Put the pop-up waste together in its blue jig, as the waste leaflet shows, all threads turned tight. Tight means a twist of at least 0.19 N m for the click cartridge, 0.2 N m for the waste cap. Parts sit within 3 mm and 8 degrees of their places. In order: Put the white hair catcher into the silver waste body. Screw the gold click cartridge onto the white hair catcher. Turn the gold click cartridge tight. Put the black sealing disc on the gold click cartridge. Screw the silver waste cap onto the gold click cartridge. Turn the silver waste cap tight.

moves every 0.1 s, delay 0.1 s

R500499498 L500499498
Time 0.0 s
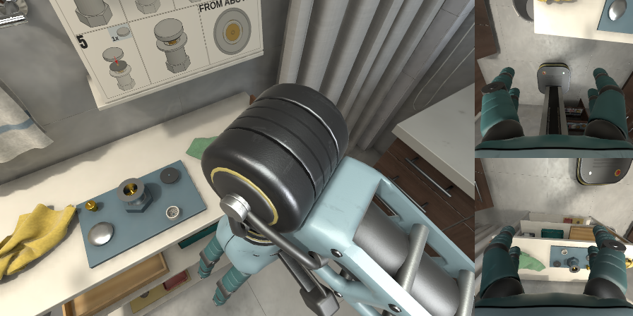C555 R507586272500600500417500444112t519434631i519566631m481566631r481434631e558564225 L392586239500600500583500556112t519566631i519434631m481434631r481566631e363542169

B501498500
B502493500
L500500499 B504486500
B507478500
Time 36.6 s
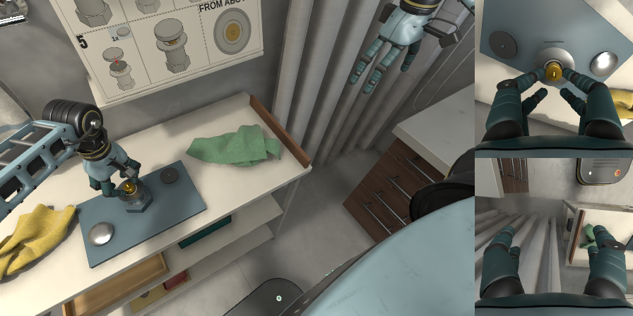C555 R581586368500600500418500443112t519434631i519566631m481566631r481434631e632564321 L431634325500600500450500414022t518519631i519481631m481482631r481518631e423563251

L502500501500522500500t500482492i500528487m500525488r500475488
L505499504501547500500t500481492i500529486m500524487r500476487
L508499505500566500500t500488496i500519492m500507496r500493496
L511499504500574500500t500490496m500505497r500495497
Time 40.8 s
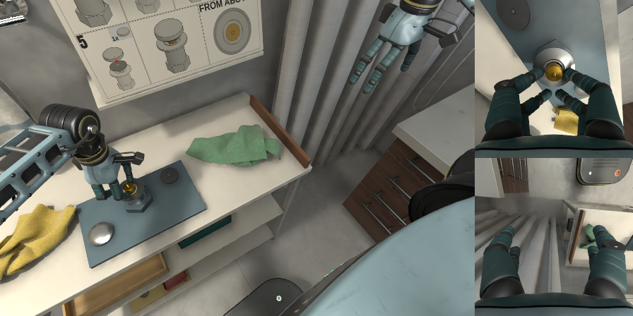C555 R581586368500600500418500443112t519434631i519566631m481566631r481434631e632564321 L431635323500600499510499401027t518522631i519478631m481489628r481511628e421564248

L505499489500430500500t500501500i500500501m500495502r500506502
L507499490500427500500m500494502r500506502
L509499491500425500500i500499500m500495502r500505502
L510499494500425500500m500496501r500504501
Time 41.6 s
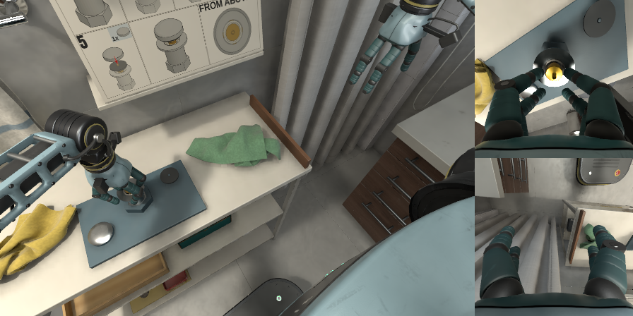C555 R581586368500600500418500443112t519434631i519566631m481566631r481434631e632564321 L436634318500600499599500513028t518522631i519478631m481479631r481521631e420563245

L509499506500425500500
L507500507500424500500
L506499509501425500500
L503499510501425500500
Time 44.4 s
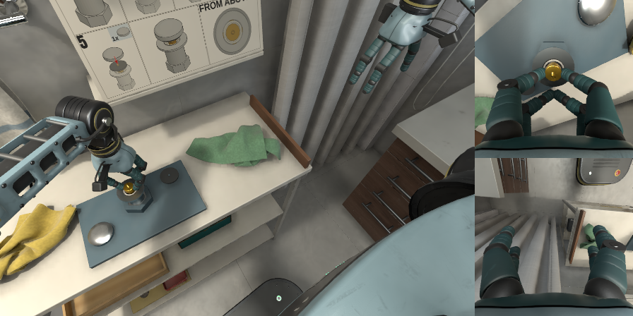C555 R581586368500600500418500443112t519434631i519566631m481566631r481434631e632564321 L436635328500600500401500512018t519516630i519482631m481495626r481506626e424564253

L509499490500577500500t500480491i500532483m500517490
L507500489500577500500i500531484m500516490r500484491
L504500487500576500500t500481492i500530485m500515491r500485492e495497493
L501500487500576500500
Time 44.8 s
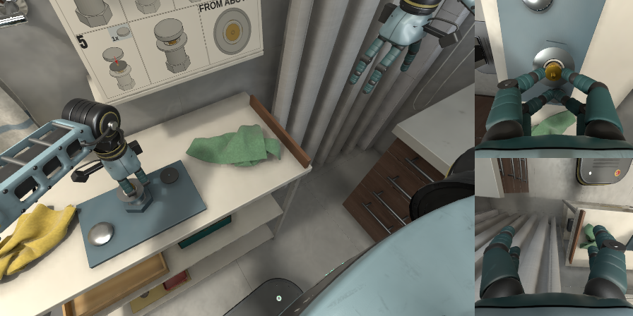C555 R581586368500600500418500443112t519434631i519566631m481566631r481434631e632564321 L440635326500600500447500585018t519516630i519482631m481495626r481505626e424564252

L499499486500576500500m500515492
L496499487500577500500i500529486m500514492r500486492
L494500488500577500500
L492500489500577500500
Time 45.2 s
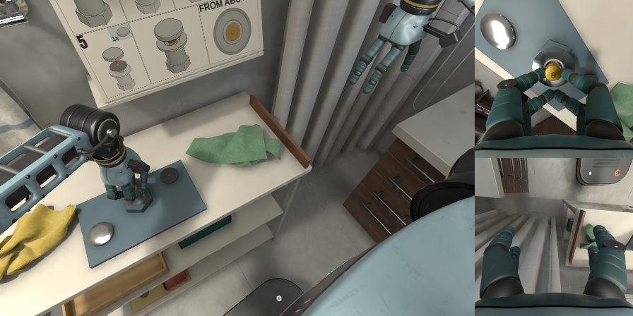C555 R581586368500600500418500443112t519434631i519566631m481566631r481434631e632564321 L440635322501600500532500595018t519516630i519482631m481495627r481505626e422563248

L490500491500576500500
L488500494500576500500t500482493i500528486m500514492r500487493
L487500496500576500500
L487500499500577500500m500513493
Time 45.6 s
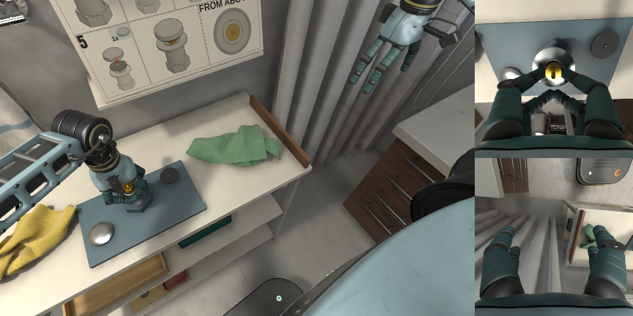C555 R581586368500600500418500443112t519434631i519566631m481566631r481434631e632564321 L437635319501600500593500536018t519516630i519482631m481495627r481506626e420564246

L487500501500577500500i501528487e501498503
L489500504500577500500t500482493
L490500507500576500500
L492500509500576500500t500483493i501527487r500488494
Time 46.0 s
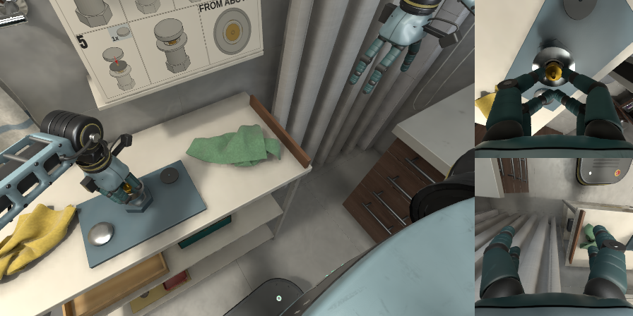C555 R581586368500600500418500443112t519434631i519566631m481566631r481434631e632564321 L433635319500600499587499450018t519517630i519482631m481495627r481506626e420563245

L494500510500577500500
L496500509501564500500i501526488m500512493
L499500505501540500500
hold
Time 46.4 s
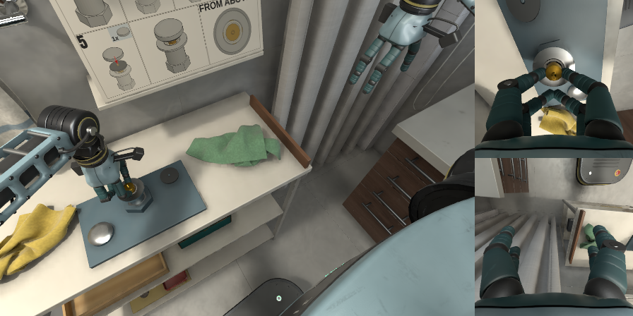C555 R581586368500600500418500443112t519434631i519566631m481566631r481434631e632564322 L431635322500600499519499402018t519517631i519483631m481495627r481506627e421564248

hold
L500499499
hold
Lt500487495i501520492m500509496r500492496
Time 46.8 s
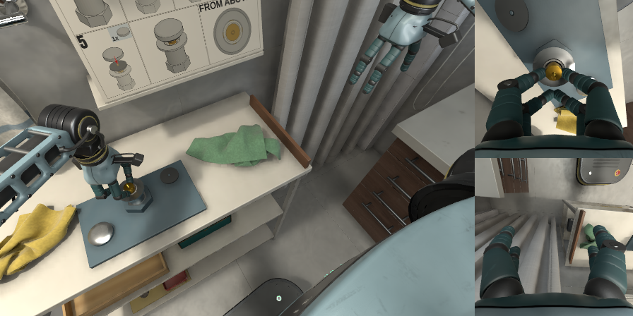C555 R581586368500600500418500443112t519434631i519566631m481566631r481434631e632564321 L431635323500600500503500400018t519517631i519482631m481495627r481506627e421564248

L500499499500501501500t500496499i500507498m500503499r500497499
Lt500501500i500499500m500499500r500501500
L500500499500500500500t500503500i500497500m500497500r500503500
L500500498500498500500t500504500i500496500m500496500r500504500
L500500498500496500500
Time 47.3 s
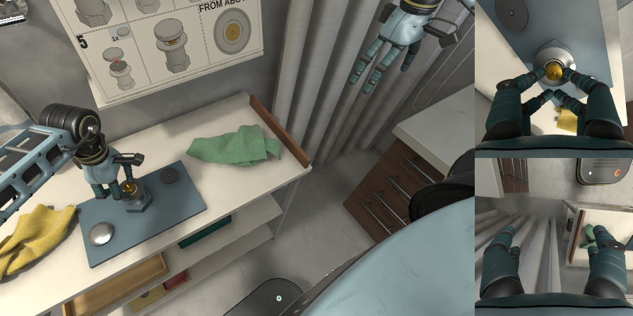C555 R581586368500600500418500443112t519434631i519566631m481566631r481434631e632564321 L431635323500600500503500400024t519520631i519480631m481492627r481508627e421564248

L500500497500491500500t500501500
L500500494500472500500t500499500i500498500
L502499491500451500500
L504499489500435500500i500498500e496496493
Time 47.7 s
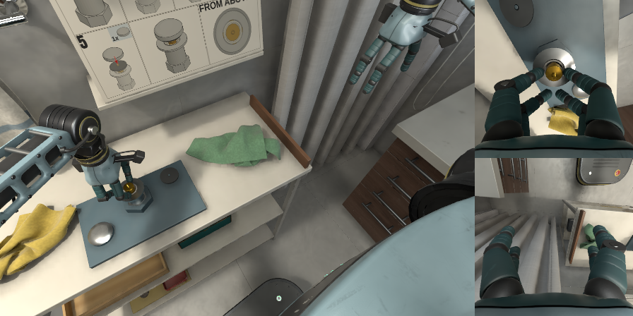C555 R581586368500600500418500443112t519434631i519566631m481566631r481434631e632564321 L431635322499600500522500402027t519521631i519478631m481490628r481510627e421564248

L506499489500429500500
L507499491500427500500t500501500i500501500m500494502r500506502
L509499493501426500500m500493502r500507502
L511499495501426500500m500492503r500508503
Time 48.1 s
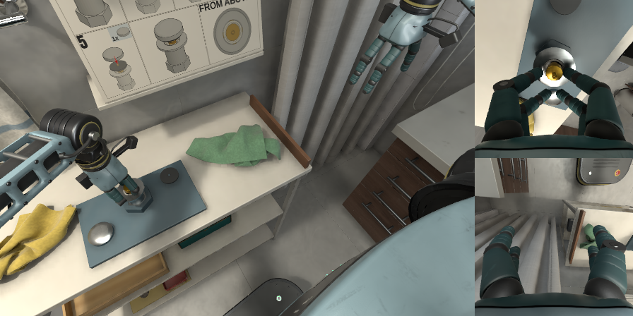C555 R581586368500600500418500443112t519434631i519566631m481566631r481434631e632564321 L433635319500600499586500448028t519521631i519477631m481487628r481513628e420563246

L512499497500426500500m500493502r500507502
L512500499500426499500r500505502
L511500502500426500500e504499507
L510500504500426500500e505497509
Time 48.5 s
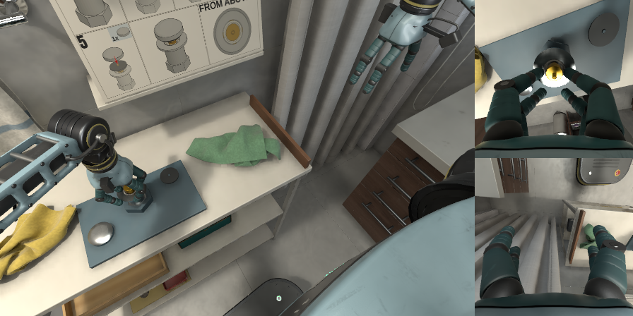C555 R581586368500600500418500443112t519434631i519566631m481566631r481434631e632564321 L437635319500600499595500531027t519522631i519478631m481480631r481520631e420564245

L508499506500426500500m500499500r500501500
L507499508501426500500m500499500r500501500
L505499509501427500500
L502500510500426500500
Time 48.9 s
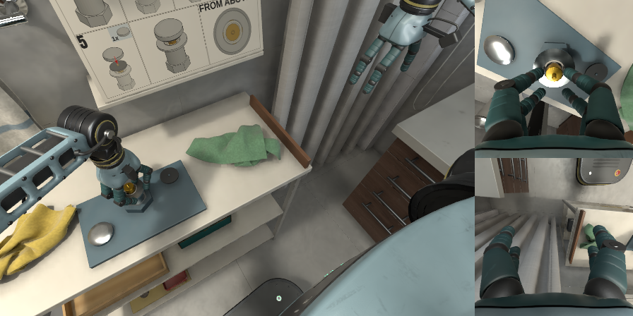C555 R581586368500600500418500443112t519434631i519566631m481566631r481434631e632564322 L440634321500600500539500592027t519522631i519478631m481479631r481522631e421563248

L500500510500426500500
L498500510500426500500
L496499509501426500500
L493499508501426500500
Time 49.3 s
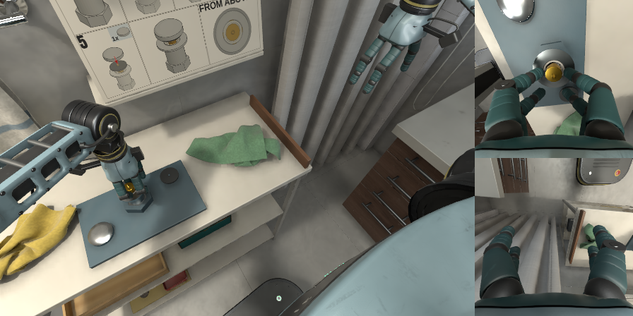C555 R581586368500600500418500443112t519434631i519566631m481566631r481434631e632564322 L440635325500600500456500590027t519522631i519478631m481478631r481522631e423564251

L491499506501426500500
L489499504500427500500
L489499502500427500500e502497502
L489500500500427500500
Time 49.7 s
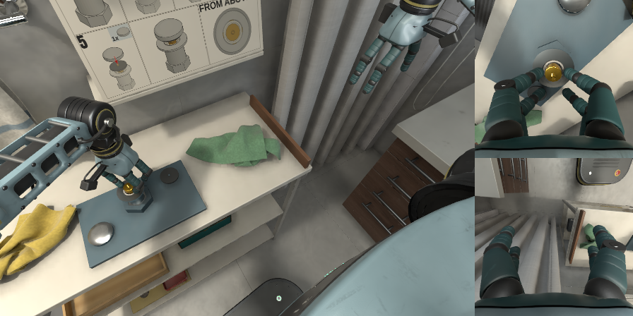C555 R581586368500600500418500443112t519434631i519566631m481566631r481434631e632564322 L437634327500600500403500526027t519522631i519478631m481478631r481522631e424564253

L489499498500430500500t500495500i500505500m500504500r500495500
L491500497500448500500
L494499497500469500500t500495500i500505500m500504500
L497500498500485500500t500501500i500500499m500504500r500496500
